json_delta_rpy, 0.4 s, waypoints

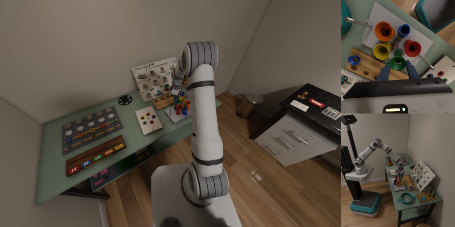R 637 4 128, 0 0 -100, -86 51 0, 43. Base. Camera 0 139 748, 63 -9 -77, -14 -99 0

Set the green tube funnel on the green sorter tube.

{"arm": {"position": {"x": -0.4, "y": -0.2, "z": -10.9}, "grip": 0.31}}
